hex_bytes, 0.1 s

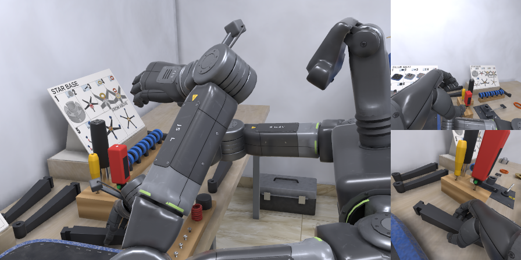R -253 564 839, -47 88 -4, -8 0 100, 39, tips 15 20 125, 21 74 125, 4 74 125, -12 74 122, -27 77 109. L -65 167 716, -8 61 79, 90 39 -21, 49, tips 15 -15 124, 21 -79 126, 4 -79 125, -12 -79 122, -27 -81 109. Base. Camera 591, -1 32 95, 100 4 0

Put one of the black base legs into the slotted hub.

800800800800800800AC280180C8008007E98008007F08008007F08008008008008008008008008008007DD800800800800800800800800800800800800800800800800800800
